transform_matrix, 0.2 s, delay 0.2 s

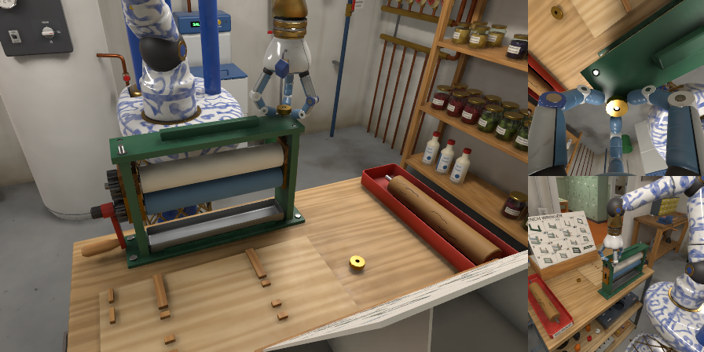R 397 174 240, 0 -1 -100, -89 -46 0, 35, tips 0 -26 133, 22 13 133, -22 13 132. Base. Camera 987 -125 519, -77 34 -54, 39 92 2
matrix: 0.464 -0.886 0.001 0.397 -0.886 -0.464 -0.008 0.174 0.007 0.003 -1.000 0.240; gripper: 0.035; thumb: 0.000 -0.026 0.133; index: 0.022 0.013 0.133; middle: -0.022 0.013 0.132
base: 0.000 0.000 0.000

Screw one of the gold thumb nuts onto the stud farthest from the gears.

matrix: 0.469 -0.883 0.000 0.396 -0.883 -0.469 -0.008 0.174 0.007 0.004 -1.000 0.239; gripper: 0.027; thumb: 0.000 -0.021 0.133; index: 0.017 0.010 0.133; middle: -0.018 0.011 0.132
